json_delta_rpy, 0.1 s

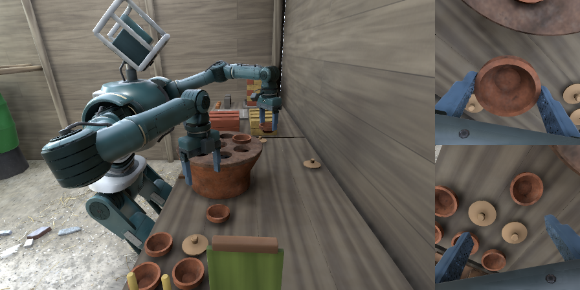R 320 -273 197, 4 -3 -100, 69 73 0, 93. L 545 110 219, 1 0 -100, -50 87 0, 76. Base. Camera 429 -852 527, -10 92 -38, 99 9 -5

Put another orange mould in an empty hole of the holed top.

{"right": {"position": {"x": 6.4, "y": -20.1, "z": -11.4}, "rotation": {"roll": -1.3, "pitch": -1.5, "yaw": 1.5}}, "left": {"position": {"x": -10.9, "y": -18.1, "z": 7.6}, "rotation": {"roll": -0.2, "pitch": 0.1, "yaw": 1.1}, "grip": 0.61}}
